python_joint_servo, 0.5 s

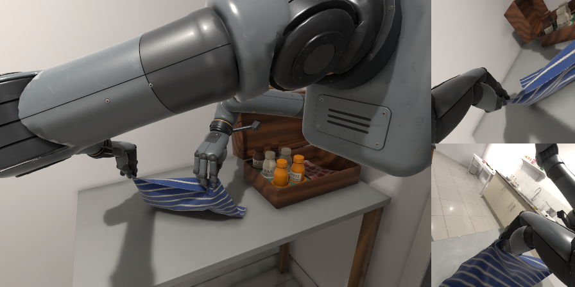R joints 37 19 -53 98 82 -71 -56, 396 130 153, -11 19 -98, -45 87 22, 0, tips 12 46 122, 23 47 124, 6 54 127, -13 48 120. L joints 30 71 -47 95 104 -34 -42, 586 290 149, 10 -13 -99, -63 76 -17, 0, tips 14 -45 122, 24 -50 125, 6 -50 126, -13 -47 121. Torso joints 785. Camera -134 461 537, 77 -50 -40, -56 -83 -3
right.servo_j([0.645, 0.340, -0.924, 1.704, 1.429, -1.233, -0.969])
right.gripper.move(0.000)
right.move_thumb(0.012, 0.046, 0.122)
right.move_index(0.023, 0.047, 0.124)
right.move_middle(0.006, 0.054, 0.127)
right.move_ring(-0.013, 0.048, 0.120)
left.servo_j([0.530, 1.244, -0.823, 1.659, 1.823, -0.600, -0.735])
left.gripper.move(0.000)
left.move_thumb(0.014, -0.045, 0.122)
left.move_index(0.024, -0.050, 0.125)
left.move_middle(0.006, -0.050, 0.126)
left.move_ring(-0.013, -0.047, 0.121)
torso.move(0.785)

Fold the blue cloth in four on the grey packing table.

right.servo_j([0.590, 0.192, -1.066, 1.605, 1.302, -1.091, -0.956])
right.move_thumb(0.023, 0.083, 0.100)
right.move_index(0.022, 0.024, 0.111)
right.move_middle(0.006, 0.036, 0.117)
right.move_ring(-0.012, 0.048, 0.120)
left.servo_j([0.400, 1.305, -0.805, 1.633, 1.865, -0.625, -0.864])
left.move_thumb(0.023, -0.082, 0.100)
left.move_index(0.022, -0.025, 0.112)
left.move_middle(0.006, -0.036, 0.117)
